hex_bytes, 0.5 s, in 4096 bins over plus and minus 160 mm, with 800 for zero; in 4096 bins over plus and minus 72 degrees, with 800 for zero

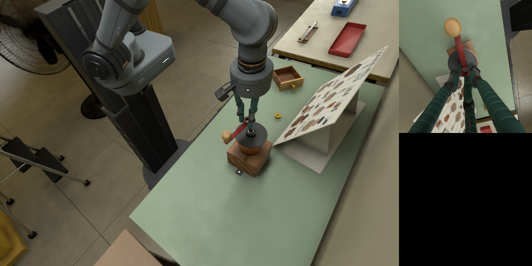R 74 518 423, 0 100 1, -96 -1 29, 23. Base. Camera 759, -12 80 59, 99 15 0

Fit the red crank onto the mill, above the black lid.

7F67A68CF803800811E54800800800
